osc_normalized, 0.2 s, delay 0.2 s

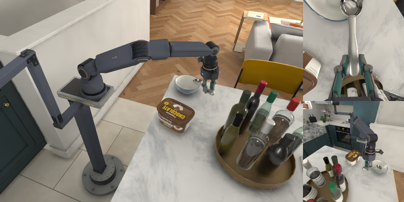R 663 184 130, 14 13 -98, 76 63 19, 27. Camera 657 -636 746, -25 69 -68, 94 35 2

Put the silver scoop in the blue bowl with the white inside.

[-0.131, 0.159, 0.010, -0.090, -0.063, 0.203, 1.00]
